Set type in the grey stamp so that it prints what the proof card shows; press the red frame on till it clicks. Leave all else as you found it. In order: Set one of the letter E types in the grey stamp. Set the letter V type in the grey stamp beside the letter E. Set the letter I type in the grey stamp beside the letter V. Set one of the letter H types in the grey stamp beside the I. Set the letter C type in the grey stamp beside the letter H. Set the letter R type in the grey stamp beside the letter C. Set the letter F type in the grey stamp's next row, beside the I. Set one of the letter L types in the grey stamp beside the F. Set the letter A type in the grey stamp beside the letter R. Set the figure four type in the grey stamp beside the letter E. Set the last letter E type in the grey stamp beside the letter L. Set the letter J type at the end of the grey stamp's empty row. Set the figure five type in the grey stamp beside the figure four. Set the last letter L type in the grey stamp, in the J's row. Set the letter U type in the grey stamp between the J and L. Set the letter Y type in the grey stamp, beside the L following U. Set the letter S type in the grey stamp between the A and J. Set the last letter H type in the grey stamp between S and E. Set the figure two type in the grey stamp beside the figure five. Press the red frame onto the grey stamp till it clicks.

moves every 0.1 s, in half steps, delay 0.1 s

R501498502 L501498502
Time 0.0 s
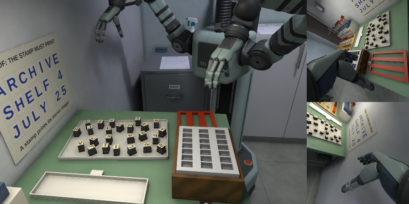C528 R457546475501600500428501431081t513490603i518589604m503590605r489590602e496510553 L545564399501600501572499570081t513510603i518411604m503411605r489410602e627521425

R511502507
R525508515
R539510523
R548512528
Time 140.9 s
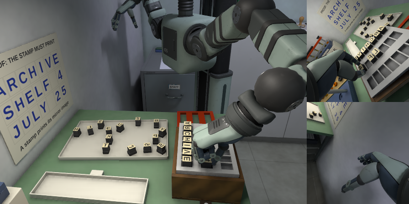C528 R468544516501600500407500464081t513490603i518589604m503590605r489590602e485492589 L525584337501600507599500485005t512473604i513448605m505462553r492464547e558519387

L501508504t502487496i502513496
L501504504500500500500t500499500i500501500
L501502504t500501500i500499500
L503500504
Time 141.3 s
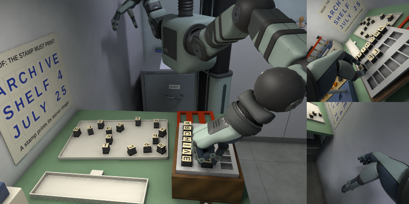C528 R468544516501600500407500464081t513490603i518589604m503590605r489590602e485492589 L525584337501600507599500485007t512474604i513448605m505462553r492464547e558518387

Li500499500
L502498502t500501500
L500488502t500505500i500496500
L499476504t501509500i500491500m500500502r500501504
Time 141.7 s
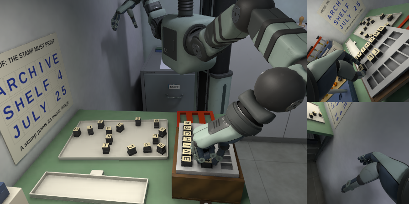C528 R467543515501600500407501464081t513490603i518589604m503590605r489590602e485492589 L525584337501600507599500485010t512476604i513445605m505462553r492464547e558518387

L494466511500506500500t501507500i500492500m500502504r500502505
L484464521500512500500i500496500m500502506r500501506
L464476537498522500500m500501506r500501505e482474513
L445490553498532500500m500500505e466470514
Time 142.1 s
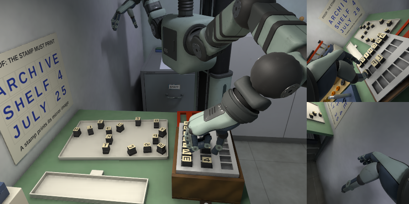C528 R468543516501600500407500464081t513490603i518589604m503590605r489590602e485492589 L522577340501600507598500479020t513483604i513438605m505464558r492466553e558516388

L427498568498542500500e450468517
L415498579496548501500e440468517
L411498583496552501500e440472519
L411498583498552502500
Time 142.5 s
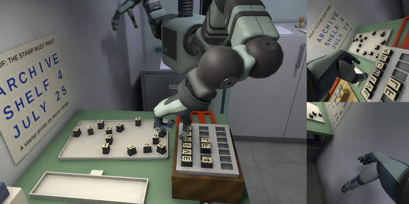C528 R467544516501600500407501464081t513490603i518589604m503590605r489590602e485492589 L506577354503600504586500449020t513484604i513438605m505464562r492467555e548508392

L411498583498552502500e442488517
L413502583498552502500e440494517
L412508585498554502500e433504514
L411518583498552502500
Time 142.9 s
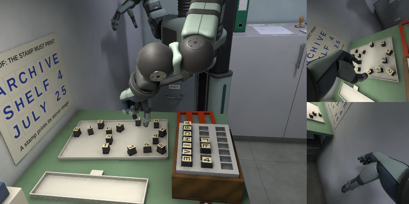C528 R468543516501600500407500464081t513490603i518589604m503590605r489590602e485492589 L486577372503600502560500420020t513484604i513438605m505464562r492467555e535505397

L413536583498552502500
L419552578501550504500e423534512
L431560567501542504500e430540509
L447558552500532502500
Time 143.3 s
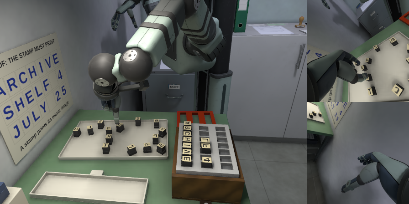C528 R467543516501600500407501464081t513490603i518589604m503590605r489590602e485492589 L468586388501600501526500403020t513484604i513438605m505464562r492467555e518510400

L466544535500520502500
L483526517500510502500
L495510507
hold
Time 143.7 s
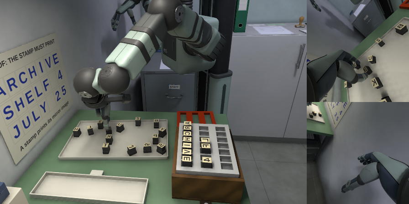C528 R467544516501600500407501464081t513490603i518589604m503590605r489590602e485492589 L461595394501600501512501401020t513484604i513438605m505464562r492467555e508517401

hold
L502498502
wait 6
L502498500
hold
